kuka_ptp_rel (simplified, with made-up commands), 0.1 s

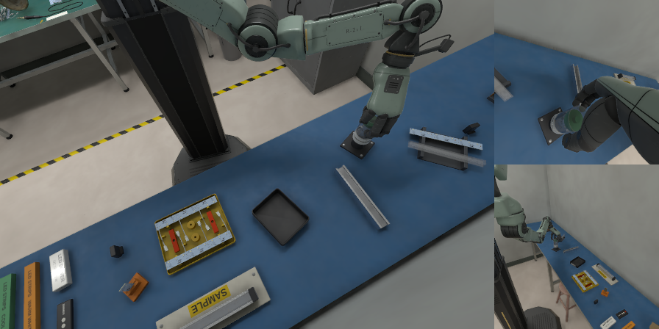R joints -69 48 55 -28 -107 87, 389 594 139, -19 2 -98, 88 -43 -18, 63, tips 20 15 149, 31 97 150, 8 97 150, -14 48 80. Torso joints 677. Camera 736 188 689, -48 2 -88, 22 97 -9

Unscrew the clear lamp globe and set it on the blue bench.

PTP_REL {A1 0.17, A2 2.56, A3 -5.27, A4 1.14, A5 -0.74, A6 8.16}
GRIP(63.2)
